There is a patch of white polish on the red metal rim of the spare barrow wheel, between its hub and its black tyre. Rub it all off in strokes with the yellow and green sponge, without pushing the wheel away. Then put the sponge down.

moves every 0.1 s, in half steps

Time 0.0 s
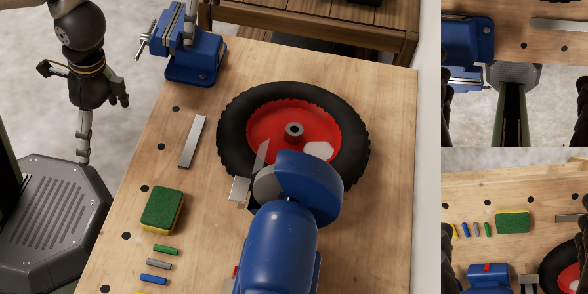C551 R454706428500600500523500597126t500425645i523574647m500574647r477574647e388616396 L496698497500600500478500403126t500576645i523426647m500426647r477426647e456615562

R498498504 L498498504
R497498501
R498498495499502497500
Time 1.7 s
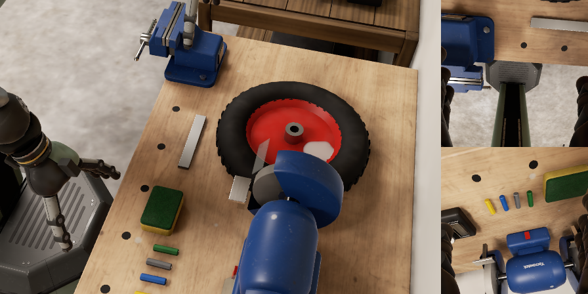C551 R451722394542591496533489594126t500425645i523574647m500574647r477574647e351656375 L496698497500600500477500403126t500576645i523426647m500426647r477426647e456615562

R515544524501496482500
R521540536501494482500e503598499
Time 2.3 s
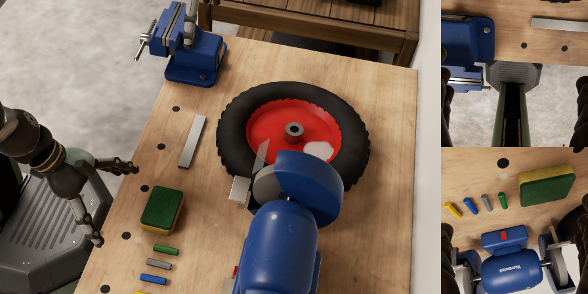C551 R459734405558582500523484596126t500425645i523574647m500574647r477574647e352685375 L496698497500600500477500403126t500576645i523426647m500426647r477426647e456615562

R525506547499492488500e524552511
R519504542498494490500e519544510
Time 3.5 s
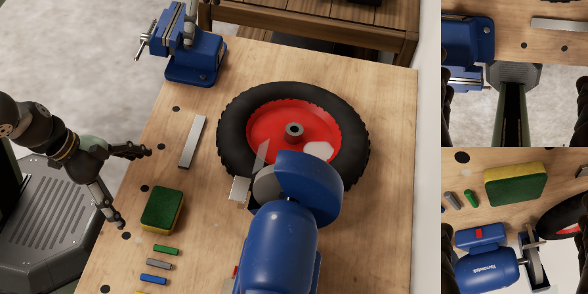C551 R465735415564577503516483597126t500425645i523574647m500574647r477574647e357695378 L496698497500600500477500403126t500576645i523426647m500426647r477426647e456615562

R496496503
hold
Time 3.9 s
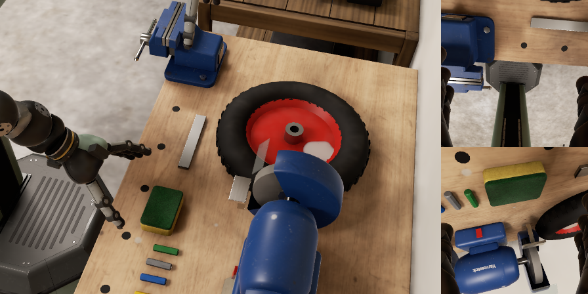C551 R465735415564577503516483597126t500425645i523574647m500574647r477574647e357695378 L496698497500600500477500403126t500576645i523426647m500426647r477426647e456615562

R508512506496502503500t500503500i500497500m500497500r500497500e526512503
R519526510494504508500t500507500i500493500m500493500r500493500e554522506
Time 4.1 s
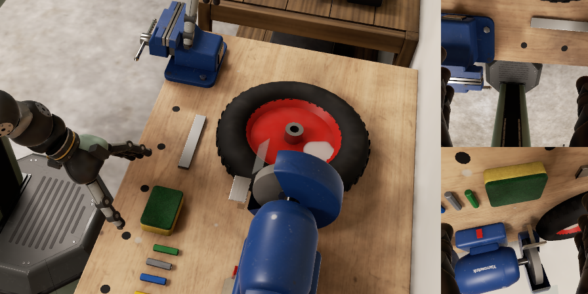C551 R466736415563578502517484597126t500425645i523573647m500573647r477573647e359696378 L496698497500600500477500403126t500576645i523426647m500426647r477426647e456615562

R529534513494506511500t500510500i500490500m500490500r500490500e570528513
R535540514493506512500t500503501i500499500m500499500r500499500e577520514
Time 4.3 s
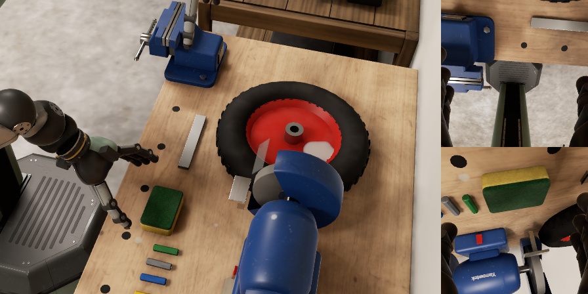C551 R469740416560580499520487597119t500431645i523567647m500567647r477567647e367698379 L496698497500600500477500403126t500576645i523426647m500426647r477426647e456615562

R535546512493504510500t500510502i500496501m500496501r500496501e565514514
R532546508494502508500t500499500i500499500m500499500r500499500e547504509 L496498503
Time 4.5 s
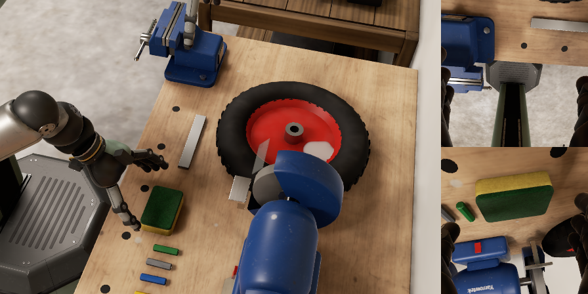C551 R472744417557582496522489597117t500432646i523567647m500567647r477567647e374700380 L496698497500600500477500403126t500576645i523426647m500426647r477426647e456615562

R527542505t500502499i500496500m500496500r500496500e529498504
R522536501t500500498i500498499m500498499r500498499e513496500
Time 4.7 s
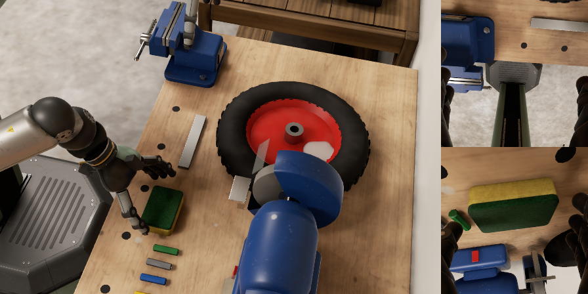C551 R476751417554584494523492597112t500434646i523564647m500564647r477564647e377699381 L496698497500600500477500403126t500576645i523426647m500426647r477426647e456615562

R516528500t500505500i500499500m500499500r500499500
R512518499t500514502i500494501m500494501r500494501
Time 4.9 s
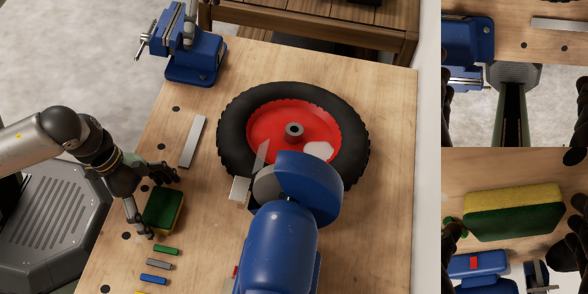C551 R479754417554584494523492597110t500435645i523563647m500563647r477563647e378700381 L496698497500600500477500403126t500576645i523426647m500426647r477426647e456615562

R505508503t500500499i500500499m500500499r500500499
R501502503t500502500i500498500m500498500r500498500
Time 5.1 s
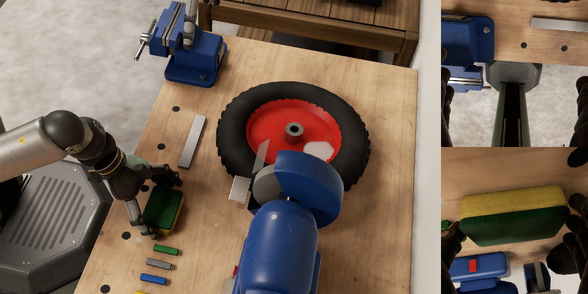C551 R479755417554584494523492597103t500441647i523561648m500561648r477561648e378700381 L496698497500600500477500403126t500576645i523426647m500426647r477426647e456615562

Rt500494498i500503499m500503499r500503499
hold
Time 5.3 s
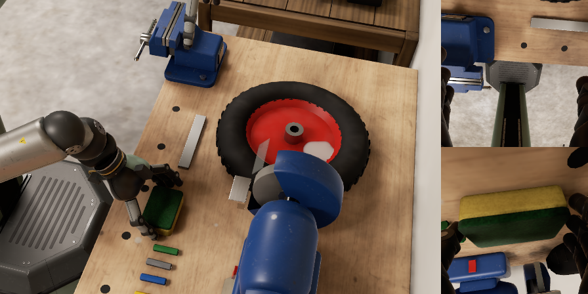C551 R479756417554584494523492597104t500439646i523561647m500561647r477561647e378700381 L496698497500600500477500403126t500576645i523426647m500426647r477426647e456615562

Rt500504499i500494500m500494500r500494500
Rt500510501i500489501m500489501r500489501
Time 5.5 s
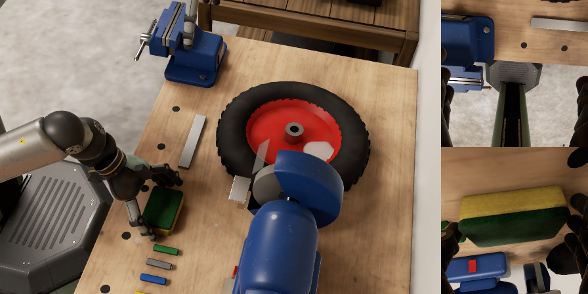C551 R479756417555584494522492597106t500437645i523562647m500562647r477562647e378700381 L496698497500600500477500403126t500576645i523426647m500426647r477426647e456615562

Rt500511501i500489501m500489501r500489501
Rt500510501i500490501m500490501r500490501
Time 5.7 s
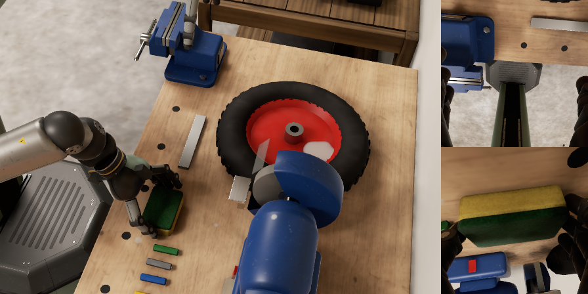C551 R479756417555584494522492597095t500443645i523555647m500555647r477555647e378700381 L496698497500600500477500403126t500576645i523426647m500426647r477426647e456615562

Rt500508500i500492500m500492500r500493500
Rr500494499
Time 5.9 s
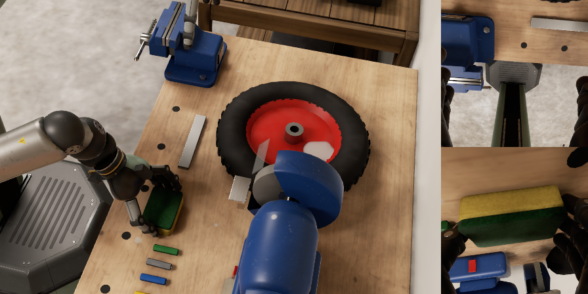C551 R479756417555584495522492597086t500447646i523551648m500550648r477549648e378700381 L496698497500600500477500403126t500576645i523426647m500426647r477426647e456615562

Rt500507499i500494499m500494499r500495499
hold
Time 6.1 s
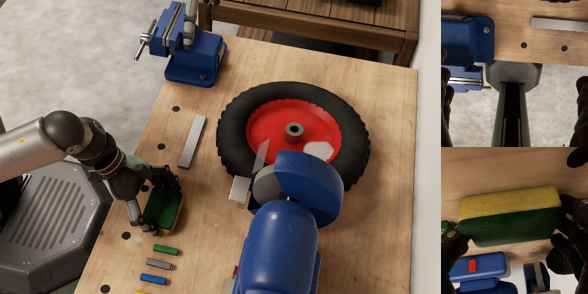C551 R479756417555584495522492597083t500448646i523549647m500549647r477547647e378700381 L496698497500600500477500403126t500576645i523426647m500426647r477426647e456615562

hold
hold
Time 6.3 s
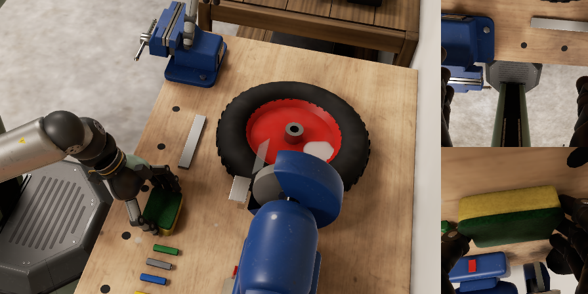C551 R479756417555584495522492597080t500450645i523547647m500547647r477546647e378700381 L496698497500600500477500403126t500576645i523426647m500426647r477426647e456615562

Ri500497500
Rt500504500
